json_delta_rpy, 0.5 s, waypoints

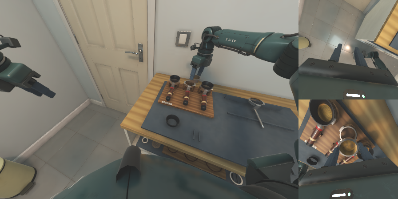R 587 -358 144, 0 1 -100, 45 -89 -1, 61. L 428 318 226, 29 -9 -95, -30 -95 0, 39. Base. Camera 111 -12 456, 71 -10 -70, -14 -99 0

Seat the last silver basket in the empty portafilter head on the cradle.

{"right": {"position": {"x": 3.2, "y": -1.3, "z": -5.4}, "rotation": {"roll": -0.2, "pitch": -0.2, "yaw": -0.1}, "grip": 0.46}, "left": {"position": {"x": -0.1, "y": -0.2, "z": 0.1}}, "base": {"forward": -0.1, "left": -0.1, "turn_left": 0.0}}
